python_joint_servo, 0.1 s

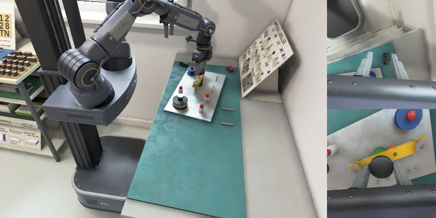R joints -58 79 -39 58 27 65 58, 484 180 104, 0 0 -100, 48 88 0, 46. L joints 29 1 -4 120 -22 49 -49, 291 401 189, 0 -1 -100, 48 88 -1, 36. Torso joints 530. Base. Camera 461 -833 714, -12 74 -66, 99 16 0
right.servo_j([-1.013, 1.374, -0.678, 1.015, 0.463, 1.135, 1.006])
right.gripper.move(0.046)
left.servo_j([0.506, 0.023, -0.071, 2.101, -0.381, 0.859, -0.849])
left.gripper.move(0.036)
torso.move(0.530)
base.move(0.000, 0.000, 0.000)

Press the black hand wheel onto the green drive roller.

right.servo_j([-1.013, 1.373, -0.677, 1.018, 0.463, 1.131, 1.003])
right.gripper.move(0.036)
left.servo_j([0.506, 0.024, -0.071, 2.101, -0.380, 0.859, -0.850])
